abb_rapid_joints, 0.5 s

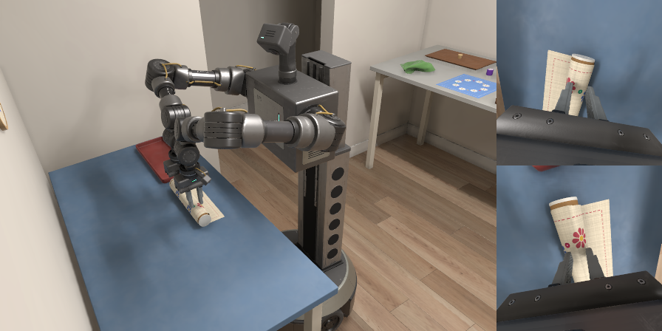R joints 108 9 -110 107 -69 11 93, 472 -67 60, 1 0 -100, -100 -8 -1, 26. L joints 112 9 -113 107 -66 15 102, 474 69 76, 0 0 -100, 100 8 0, 26. Torso joints 629. Base. Camera 754 1149 923, -35 -76 -54, -89 45 -7
T_ROB_R: MoveAbsJ [107.6,9.1,-109.6,106.9,-69.0,11.3,92.6], vmax, fine, tool0;
T_ROB_R: g_MoveTo 25.7;
T_ROB_L: MoveAbsJ [111.7,8.5,-112.5,106.8,-65.7,15.2,101.7], vmax, fine, tool0;
T_ROB_L: g_MoveTo 25.6;
Set_torso [629.1];
Set_base [0.0,0.0,0.0];

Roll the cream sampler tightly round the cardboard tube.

T_ROB_R: MoveAbsJ [107.3,10.0,-106.9,119.3,-69.7,8.2,103.8], vmax, fine, tool0;
T_ROB_R: g_MoveTo 25.5;
T_ROB_L: MoveAbsJ [110.2,8.0,-114.0,107.9,-64.0,12.8,103.1], vmax, fine, tool0;
Set_base [-0.1,0.0,0.0];
